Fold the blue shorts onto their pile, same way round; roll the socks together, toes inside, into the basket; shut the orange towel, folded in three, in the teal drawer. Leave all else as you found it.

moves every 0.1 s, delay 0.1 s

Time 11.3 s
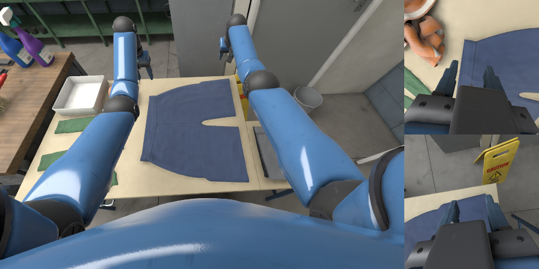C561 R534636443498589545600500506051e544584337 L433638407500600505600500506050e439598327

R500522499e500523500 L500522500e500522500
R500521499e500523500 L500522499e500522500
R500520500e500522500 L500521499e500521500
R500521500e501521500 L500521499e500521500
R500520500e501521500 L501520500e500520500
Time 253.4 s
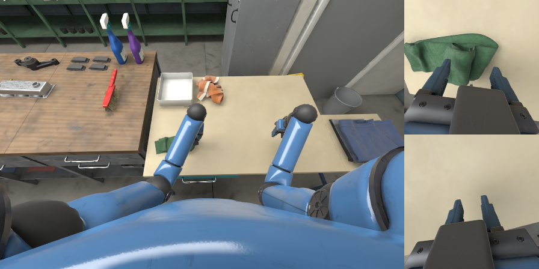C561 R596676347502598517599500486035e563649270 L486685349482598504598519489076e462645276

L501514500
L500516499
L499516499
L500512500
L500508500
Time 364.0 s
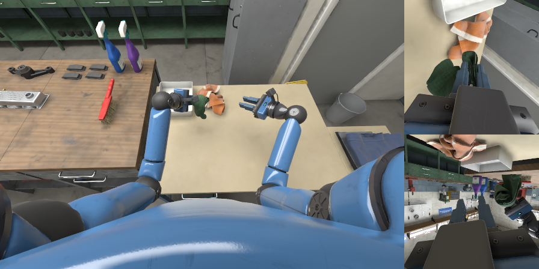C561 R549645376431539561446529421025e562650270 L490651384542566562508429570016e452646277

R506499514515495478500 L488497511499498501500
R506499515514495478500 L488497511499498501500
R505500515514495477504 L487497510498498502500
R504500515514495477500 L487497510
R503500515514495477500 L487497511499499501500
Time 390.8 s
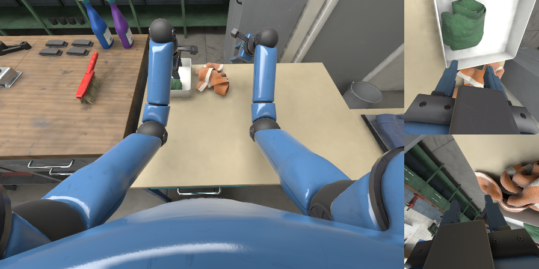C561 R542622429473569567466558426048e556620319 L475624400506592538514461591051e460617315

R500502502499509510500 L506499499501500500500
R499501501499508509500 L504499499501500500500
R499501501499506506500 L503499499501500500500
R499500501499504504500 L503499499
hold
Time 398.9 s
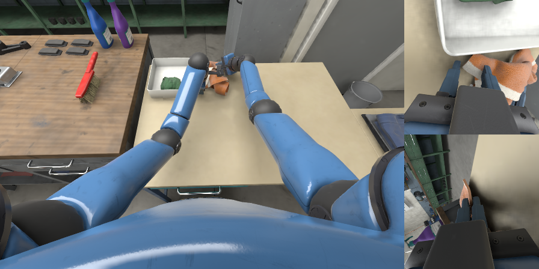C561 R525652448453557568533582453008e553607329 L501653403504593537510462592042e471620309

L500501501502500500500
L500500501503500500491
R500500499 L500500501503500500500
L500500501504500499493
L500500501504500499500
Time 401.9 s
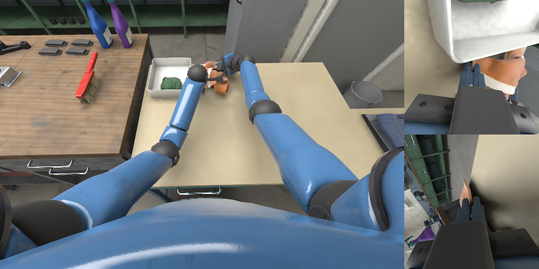C561 R525652448453557568533582453008e553607329 L501653404506584554510446583004e469628301

R502492497 L500491499
R502490497 L500489499
R502490496 L500488499
R502489497 L500487499
R503489497 L500488499
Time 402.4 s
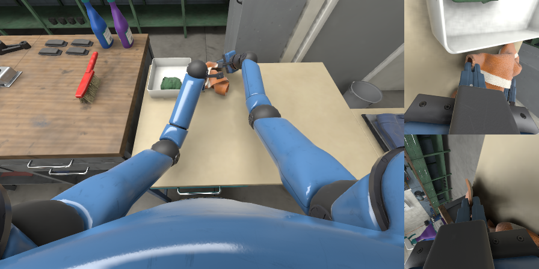C561 R526647446453557568533582453008e554611326 L501648404506584554510446583004e470627302

R502490497 L500489499
R502491497 L500491499
R501493498 L500493499
R501496499 L500494500
R500497500
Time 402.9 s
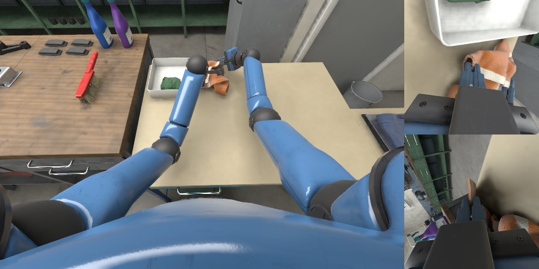C561 R527642445453557568533582453008e554613325 L501643403506584554510446583004e470626304

hold
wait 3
R500500499
hold
hold
R500499500
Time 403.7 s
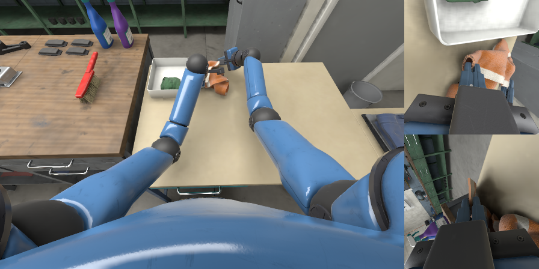C561 R527642445453557568533582453008e554613325 L501642403506584554510446583004e470625304

hold
hold
hold
R500499500500500500497
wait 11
R500499499 L500498499
R500495499e500495500 L500494499e499496500
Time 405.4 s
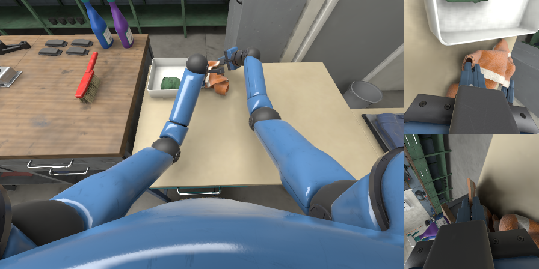C561 R527642445453557568533582453007e554613325 L501642403506584554510446583004e470625304

R500488500e500488501 L500489500e499489500
R500482500e500482501 L500483500e499483500
R500479499e500480500 L500479499e500480500
R500475499e500478500 L500474499e500478501
R500474500e500478501 L500474500e500478501
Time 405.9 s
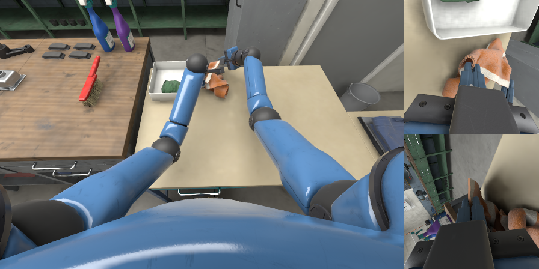C561 R527642445453557568533582453007e554613325 L501642403506584554510446583004e470625304

R500476500e500479501 L500478500e500479501
R500479500e500479500 L500480500e499480500
R500480500e500479500 L500480500e499480499
R500479499e500479500 L500479499e499480500
R500478499e500479500 L500479499e499480500
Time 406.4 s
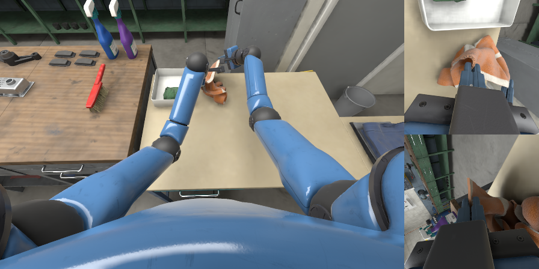C561 R527641445453557567533582453007e554612325 L501641403506584554510446583004e471625304

R500479499e500479500 L500478500e500480500
R500479500e500479501 L500479500e500480500
R500479500e500479501 L500479500e499480500
R500478500e500479501 L500479500e499480500
R500479499e500479500 L500479500e499480500
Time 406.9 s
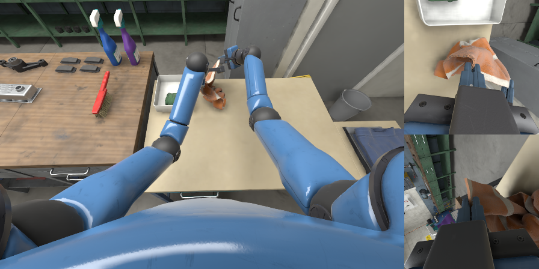C561 R527640445453557567533582453007e554612325 L501641403506584554510446583004e471625304

R500479499e500479500 L500479499e499480500
R500479500e500479500 L500479499e499480499
R500480500e500479501 L500480499e499480500
R500481500e500479500 L500482500e499481499
R500485499e500480500 L500485500e499482498
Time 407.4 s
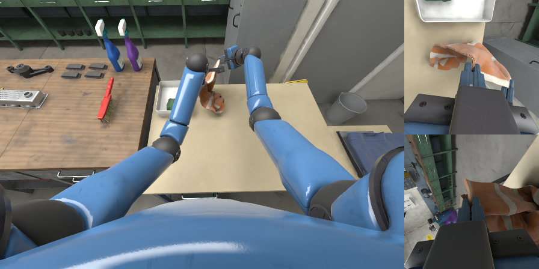C561 R527640445453557568533582453007e554612325 L501641403506584554510446583004e471625304

R500491499e500487500 L500491500e499488499
L500496500
hold
hold
hold
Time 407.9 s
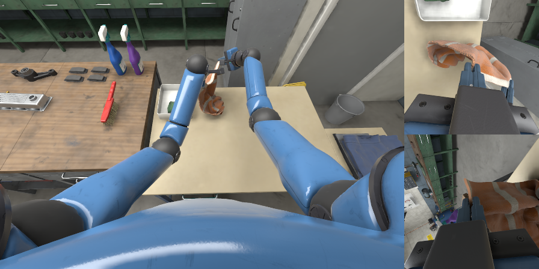C561 R527642445453557568532582453007e554613325 L501643403506584554510446583004e470625304

hold
hold
hold
hold
R502496499 L500496499501500499500
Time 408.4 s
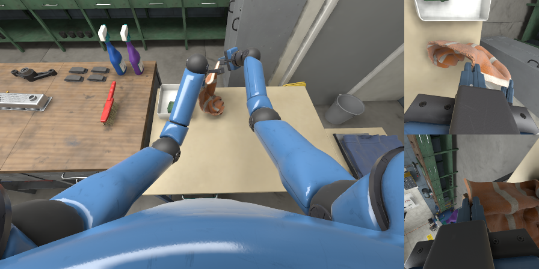C561 R527642445453557568533582453007e554613325 L501642403506584554510446583004e470625304

R504492497500501500500 L499492499
R507487495500502501500 L499488498502501499500
R509484493500503501500 L500484497504501499500
R511481492501504501500 L500481497504501498500
R512479491501504501500 L500479497504501498500
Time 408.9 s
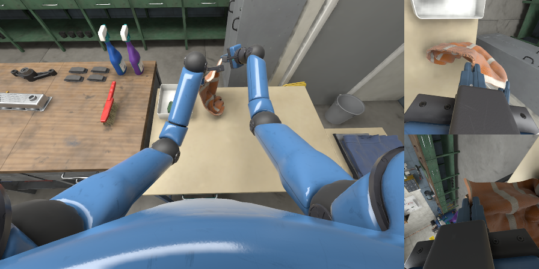C561 R530636442455557569530582452007e555615323 L501636403508581558509442581004e470626303

R513479490501504501500 L500478498504501498500
R513478491501504501500 L500479498504501498500
R512479490501503501500 L500479498505501497500
R512478490501503501500 L501478499505501497500
R512479490501504501500 L501478499505501498500
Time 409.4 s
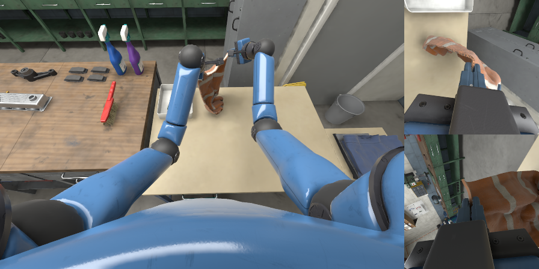C561 R537626438459555573525584452007e557620319 L501626402513577563508436576004e469626303

R512479490500504501500 L500478499505501498500
R512479489500504501500 L501479499504501498500
R512478489501504501500 L501478499504501498500
R511479489501504501500 L501479499505501498500
R511478489501504501500 L501479500505501498500
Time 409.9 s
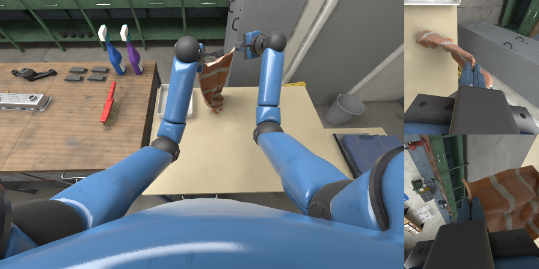C561 R544613431465553577520585451007e559622317 L501613401517570569507429570004e470625305

R511479489501503501500 L501479500504501498500
R512479489501503501500 L501478500504501497500
R511479488501504501500 L501478501505501497500
R510478488501504501500 L501478501505501498500
R510478488500504501500 L502479500504501498500
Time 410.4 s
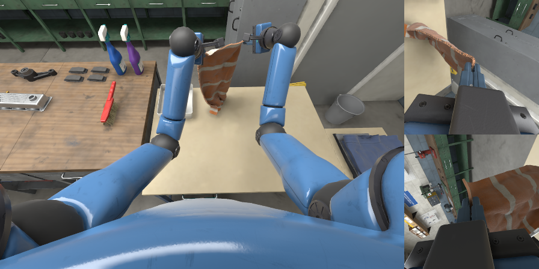C561 R550601425469551581515586451007e561623316 L502601401522563574505423564004e470623307

R511478488500504501500 L502479500504501498500
R511479488501504501500 L502478501505501498500
R510479487501504501500 L502478501505501498500
R510478487501504501500 L503479501504501498500
R510478487501504501500 L503479501504501498500
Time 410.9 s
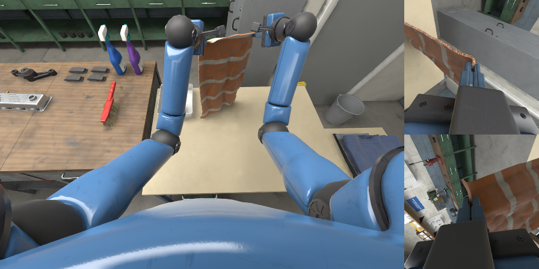C561 R556590418475549583509587451007e563622317 L503590402526556578503418558004e471620309

R509479487501504501500 L503479501505501498500
R509479487501504501500 L503479501505501498500
R510478487501504501500 L503478502505501497500
R510478487501504500500 L503478502504500497500
R508481488500503500500 L502481502504500498500
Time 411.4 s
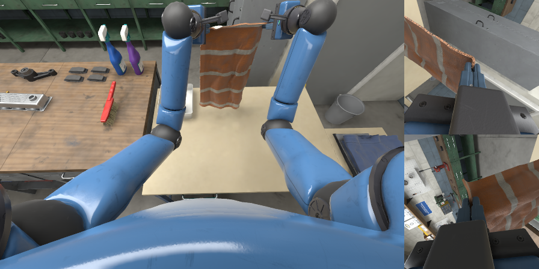C561 R561578411480547586504588453007e566619319 L506578403531548582500414551004e472616312

R507484489500503501500 L502483502504500499500
R506487492 L501487501503500499500
R504491494 L500491501
R503495497500501500500
hold
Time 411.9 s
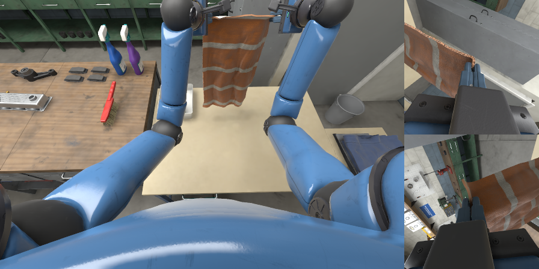C561 R564571406483547587502588453007e567616322 L507571404533544584498412547004e473613314

hold
hold
hold
hold
hold
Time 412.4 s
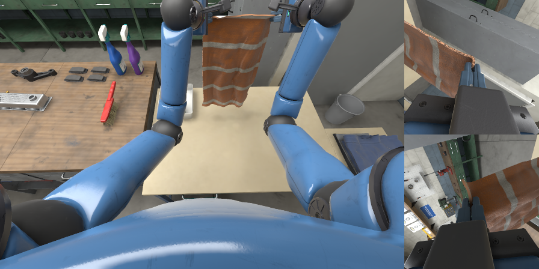C561 R564571406483547587502588453007e567616322 L507571404533544584498412547004e473612314

hold
hold
hold
hold
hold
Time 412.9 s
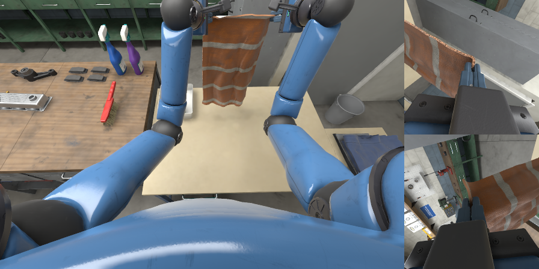C561 R564571406483547587502588453007e567616322 L507571404533544584498412547004e473612314

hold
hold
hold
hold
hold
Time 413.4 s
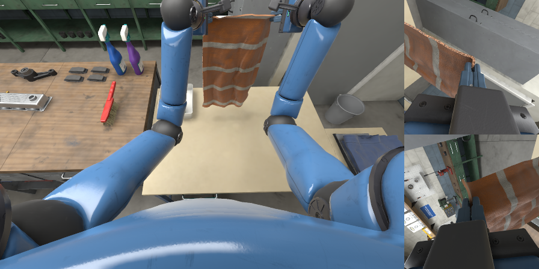C561 R564571406483547587502588453007e567616322 L507571404533544584498412547004e473612314

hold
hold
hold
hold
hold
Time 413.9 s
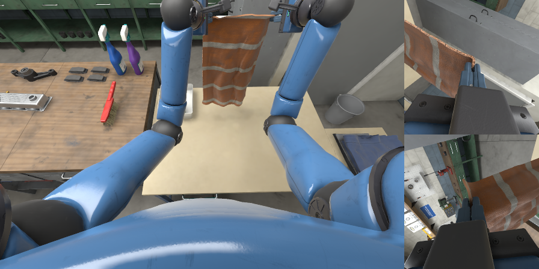C561 R564571406483547587502588453007e567616322 L507571404533544584498412547004e473612314

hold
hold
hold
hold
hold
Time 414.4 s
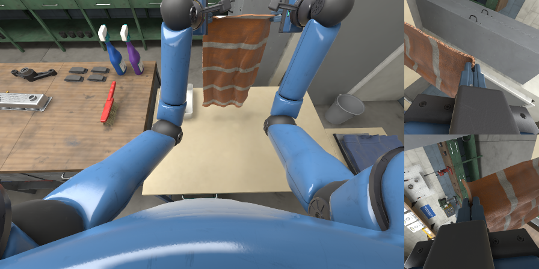C561 R564571406483547587502588453007e567616322 L507571404533544584498412547004e473612314

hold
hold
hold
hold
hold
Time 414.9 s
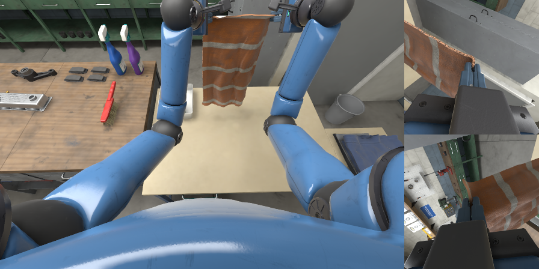C561 R564571406483547587502588453007e567616322 L507571404533544584498412547004e473612314

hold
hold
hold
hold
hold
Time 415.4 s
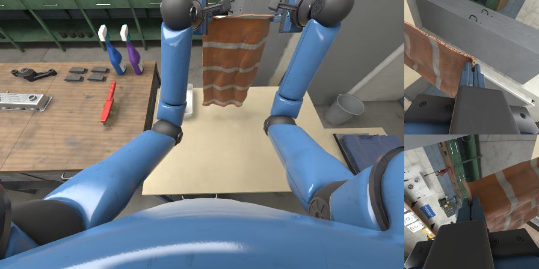C561 R564571406483547587502588453007e567616322 L507571404533544584498412547004e473612314

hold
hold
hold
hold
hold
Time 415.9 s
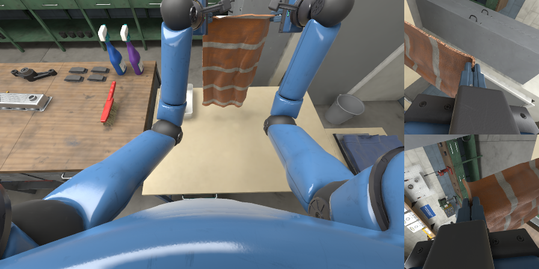C561 R564571406483547587502588453007e567616322 L507571404533544584498412547004e473612314

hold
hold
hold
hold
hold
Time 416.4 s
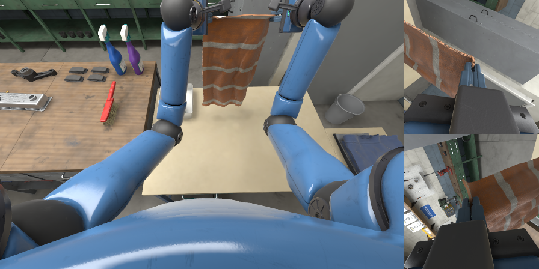C561 R564571406483547587502588453007e567616322 L507571404533544584498412547004e473612314

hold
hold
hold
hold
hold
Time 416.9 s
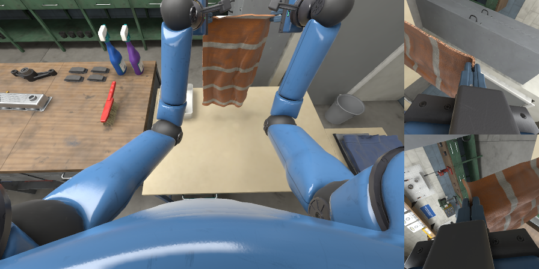C561 R564571406483547587502588453007e567616322 L507571404533544584498412547004e473612314

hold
R501500501 L497500501 B499500500
R500500503 L496500503 B497499500
R499499504 L495499505 B495498500
R498499505 L494499505 B494497500
R497499506 L494499506 B493496500
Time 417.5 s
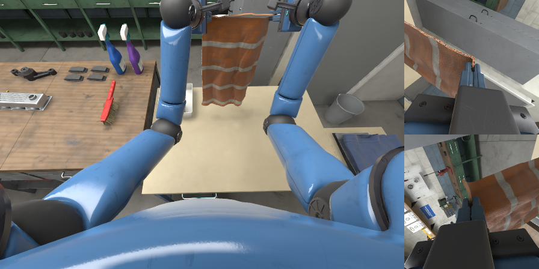C561 R563571407483547587502588453007e567615322 L507571405533544584498412547004e473612315

R496499508 L493500508 B491495500
R496500510 L492501510 B489495500
R495500511 L491501511 B488494500
R494499511 L490499512 B488494500
R494499512 L490499513 B487494500
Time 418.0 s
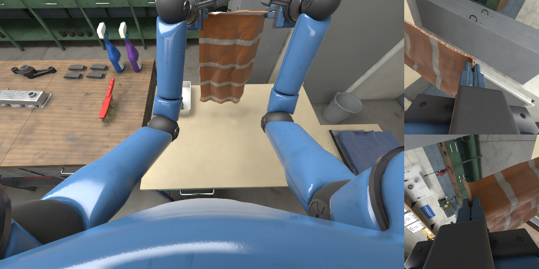C561 R560571413483547587502588453007e564614324 L504571411533544584498412547004e470610317

R494500513 L490500514 B486493500
R493500514 L489501514 B486493500
R494499514 L490500513 B486493500
R494500513 L490500513 B486493500
R493500513 L489500514 B487493500
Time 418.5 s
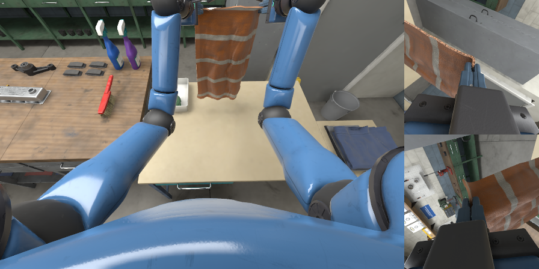C561 R556571421483547587502588452007e561611327 L500571418533544584498412547004e467607321

R493499513 L490500513 B487494500
R494499512 L490500513 B487494500
R494500511 L490501512 B488494500
R495500510 L491500510 B490495500
R497500509 L493500509 B491496500
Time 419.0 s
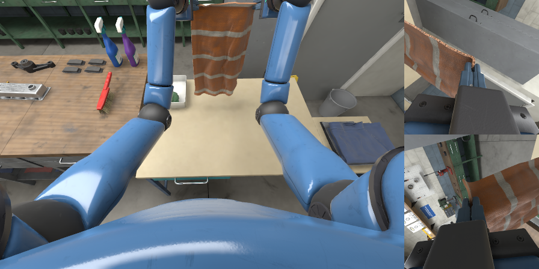C561 R552571427483547587502588453007e559607329 L496571425533544584498412547004e464604323

R497500508 L493501508 B492496500
R497500507 L493501507 B494497500
R498500505 L494500505 B496498500
B497499500
L496501502
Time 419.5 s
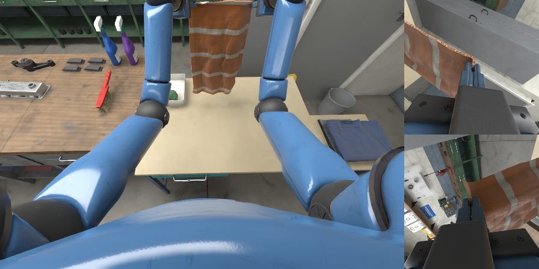C561 R550571431483547587502588453007e557605330 L494571428533544584498412547004e463602324

hold
hold
R501500501
hold
hold
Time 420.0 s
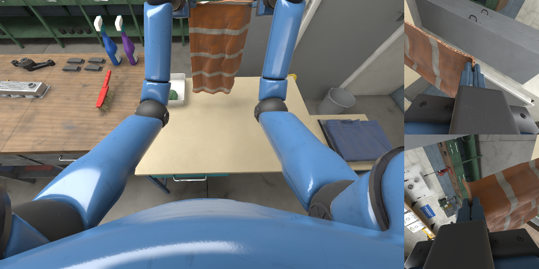C561 R550571431483547587502588453007e557605329 L494571429533544584498412547004e463601324

hold
R500499499 L500499499500500500500
hold
hold
hold
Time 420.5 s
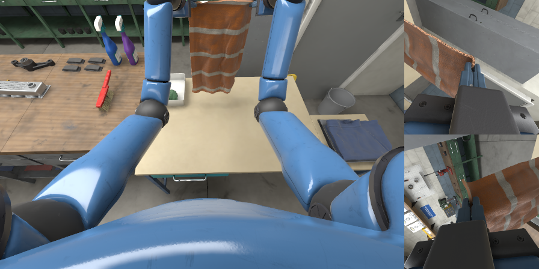C561 R550571431483547587502588453007e557605330 L494570428533544584498412547004e463601324

hold
R500503498 L499504499
R500506497 L499507497500498501500
R499510494499501500500 L500511495
R499513492 L500513493499498502500
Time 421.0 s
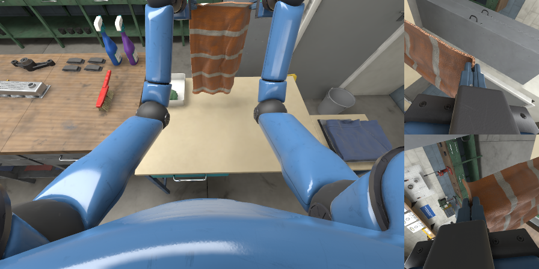C561 R550572430484547587502588452007e557607329 L494572428532544584498412547004e463602323

R499515489499501499500 L500515491498497502500
R499515487 L501517488
R500516486498500500500 L500516486499499501500
R501516485497500500500 L500516485498499500500
R501514483498500500500 L500515484497500500500
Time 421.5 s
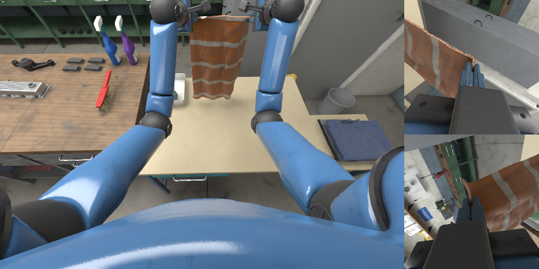C561 R549581423485550585502587450007e556614324 L494581422529547583499413549004e464610319

R501514483498500500500 L500514483497500500500
R501513483497500500500 L500512482498500500500
R501511482497500500500 L501512482498500500500
R501510481498500500500 L501511481497500500500
R501510480498500500500 L500509481
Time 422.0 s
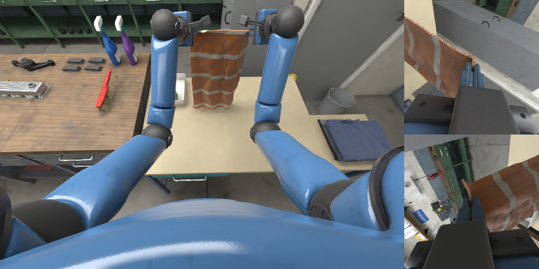C561 R549588414485553583502584446007e556621318 L495589412529551581498415553004e464617313

R500509480497500500500 L500509480498499500500
R500509480497500500500 L501509480497499500500
R501508480497500500500 L501509480497500500500
R501508480 L500509480497500500500
R501509480498500500500 L500509480
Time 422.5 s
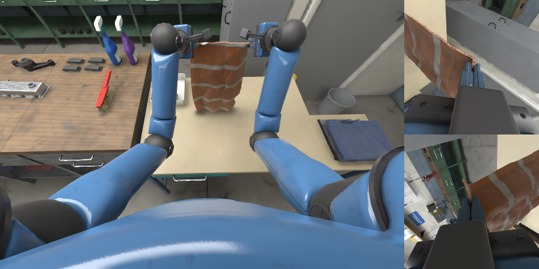C561 R550593403486557581502582443007e556627313 L495594401529554579498418557004e464624308

R501509481497500500500 L501509481498500500500
R500510481497500500500 L501510482497500500500
R500511482497500500500 L500511482496500501500
R501512482497500500500 L500512482497500501500
R501512482497500500500 L500512482497500500500
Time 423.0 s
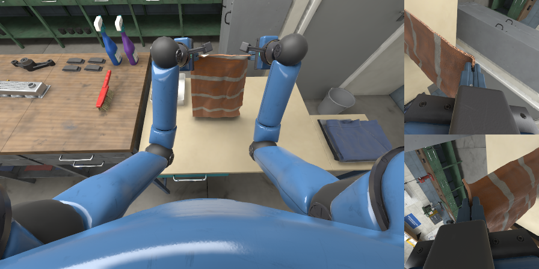C561 R550599392486561578502579439007e556632307 L495599391529558576499421561004e464629302

R501512482497500500500 L500512482496500500500
R501512482496500500500 L500512483496500500500
R501513483496500500500 L501514483497500500500
R501514484497500500500 L501514483497500500500
R501514484497500500500 L500514483497500500500
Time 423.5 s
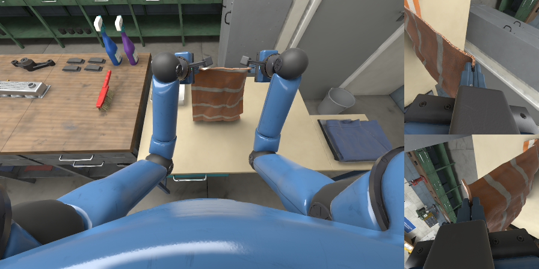C561 R550607383486565574502575434007e557637300 L496607381529562573498424565004e464634295

R500514483497500500500 L500514484497500500500
R500514483497500500500 L500515484496499500500
R501514484497500500500 L500515484496499500500
R501514486497500500500 L501513486497500500500
R501512488497500500500 L500512488
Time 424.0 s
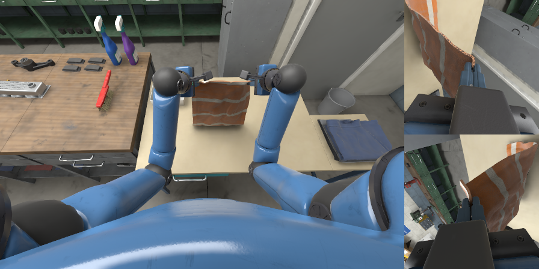C561 R550615374486569571502572430007e556642291 L496615372529566569498428570004e462639288

R501509491 L500510491498500500500
R500506494498500500500 L500506494498500500500
R500503497 L500503497
hold
hold
